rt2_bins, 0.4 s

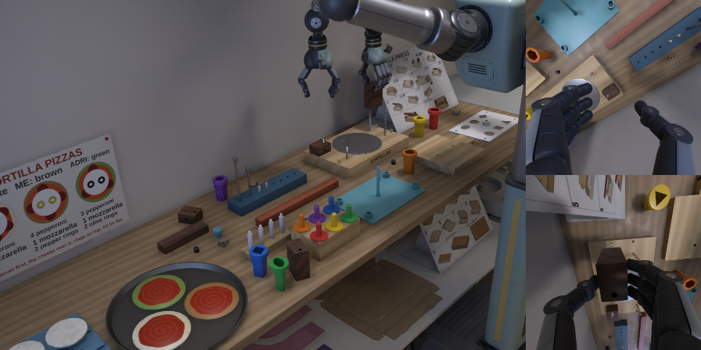R 527 9 225, -4 2 -100, -100 0 4, 34, tips 0 -27 144, 23 25 146, 0 25 147, -23 25 146. L 477 351 309, 0 -1 -100, 65 76 -1, 62, tips 0 41 144, 23 -39 146, 0 -39 147, -23 -39 147. Base. Camera -747 1620 949, 68 -56 -47, -66 -75 -8

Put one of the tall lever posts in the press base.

0 129 127 120 131 130 128 216 128 128 128 128 128 128 128 128 128 128 128 128 128 128 128 128 128 128 127 128 128 128 128 128 128 128 128 128 128 128 128 128 128 128
